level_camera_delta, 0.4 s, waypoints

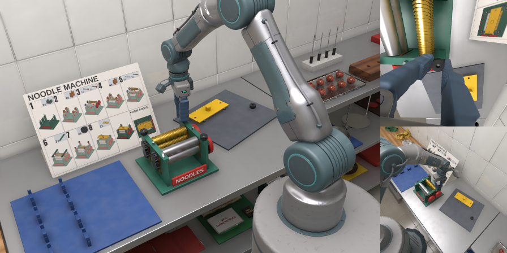R -72 782 1196, 0 100 0, -27 0 96, 23. Base. Camera 928, -3 57 82, 100 5 0

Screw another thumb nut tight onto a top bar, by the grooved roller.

R509502498500595500477 B500500500
